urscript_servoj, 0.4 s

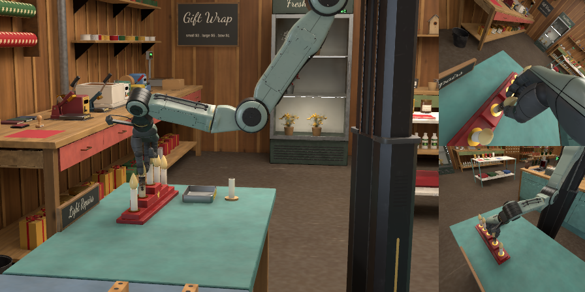R joints 13 26 77 -38 -100 82, 611 -244 156, -1 0 -100, -21 -98 0, 20, tips 20 36 149, 31 76 150, 8 75 150, -14 48 80. Torso joints 823. Camera 703 1741 567, -17 -97 -17, -98 17 0
servoj([0.2203, 0.4521, 1.3389, -0.6554, -1.7506, 1.4284])
rq_move(211)
set_thumb([0.020, 0.036, 0.149])
set_index([0.031, 0.076, 0.150])
set_middle([0.008, 0.075, 0.150])
set_ring([-0.014, 0.048, 0.080])
set_torso([0.823])

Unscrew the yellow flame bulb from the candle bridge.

servoj([0.2913, 0.2733, 1.6068, -0.4800, -1.4411, 0.8226])
rq_move(253)
set_thumb([0.021, 0.055, 0.142])
set_index([0.029, 0.063, 0.147])
set_middle([0.008, 0.065, 0.146])
set_ring([-0.014, 0.049, 0.074])
